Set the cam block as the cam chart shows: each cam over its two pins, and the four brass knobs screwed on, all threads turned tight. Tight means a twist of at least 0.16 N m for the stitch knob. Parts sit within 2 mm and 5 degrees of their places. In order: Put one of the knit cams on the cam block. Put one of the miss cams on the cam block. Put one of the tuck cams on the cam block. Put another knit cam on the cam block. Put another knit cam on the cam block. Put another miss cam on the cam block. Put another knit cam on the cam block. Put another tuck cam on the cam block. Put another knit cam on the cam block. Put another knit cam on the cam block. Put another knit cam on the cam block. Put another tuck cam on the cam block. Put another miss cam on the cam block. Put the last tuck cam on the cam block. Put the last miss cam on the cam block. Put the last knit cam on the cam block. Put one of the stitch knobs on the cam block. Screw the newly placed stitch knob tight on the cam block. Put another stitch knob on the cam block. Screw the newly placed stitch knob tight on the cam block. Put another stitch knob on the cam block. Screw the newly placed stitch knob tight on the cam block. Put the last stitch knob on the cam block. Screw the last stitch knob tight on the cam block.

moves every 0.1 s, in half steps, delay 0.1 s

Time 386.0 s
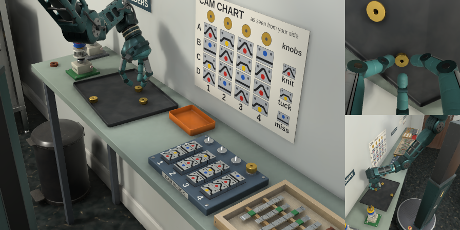C530 R469671603500600500424500565031t500476653i521512652m479512652e438605552

R502514499
R504526498
R504526498
R502518499
R500510500
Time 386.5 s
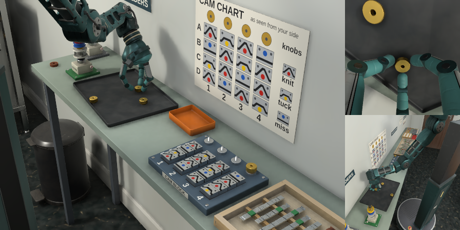C530 R470676603500600500424500565031t500476653i521512652m479512652e438604552

hold
hold
Rt500503500i498499500m502499500
R500502500t500505500i496498500m504498500
Rt500505500
Rt500504500i496498500m504498500
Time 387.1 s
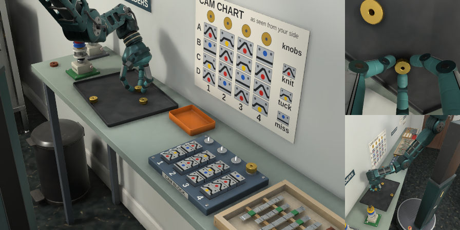C530 R470676603500600500424500565025t500480653i518511652m482510652e438604553

Rt500503499i498499499m503498499
R500498500t500508496i492495495m509495495
R500492500t500512494i486492492m514492492
R500482500t500510495i488493494
R500468500t500510495i488493494
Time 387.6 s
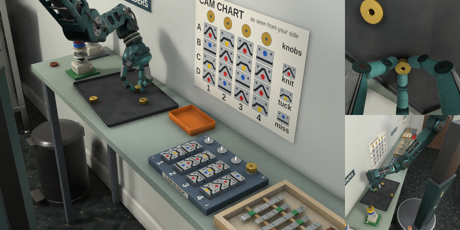C530 R470675603500600500424500565020t500483652i516510651m484509652e438604552

R499462498t500511495i487492494m514492493
R499474498i486492493m515492492
R500490500t500513493i484491491m517490490
Rt500515493i482490490m519489489
hold
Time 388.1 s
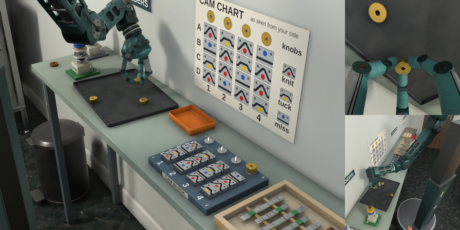C530 R470669603500600500424500565020t500483652i516509651m484509651e438605551

hold
R500502500
Re502482504
Rt500514493i483490491m518490490e501468506
R500498500e501462506
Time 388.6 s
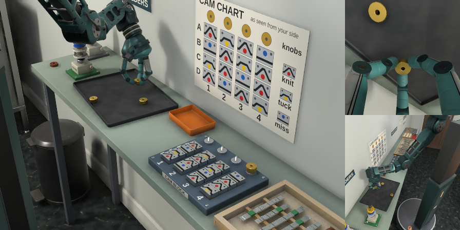C530 R470670603500600500424500565020t500483652i516509651m484509651e438601552

Re501468506
Re501474506
Rt500513493i484491491m517490490
R500498500
hold
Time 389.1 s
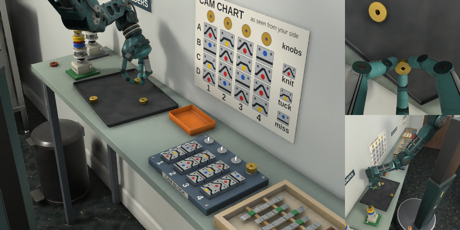C530 R470670603500600500424500565020t500483652i516509651m484509651e438596553

hold
Rt500514493i482490490m518490490
hold
R505496496498500501500t500515493i482490489m519489489
R509490491
R517482485496498502500
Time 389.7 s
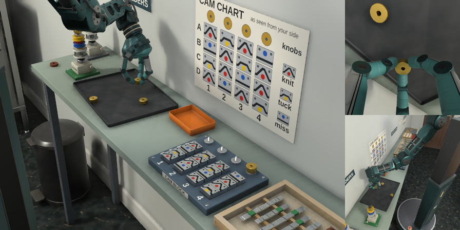C530 R471668602499600499424500565020t500483652i516509651m484509651e439597552

R522478476495496504500
R529476468495494507500
R536476460495494507500
R544478452495494507500
R547480444497492508500t500514493i483490491m518490490
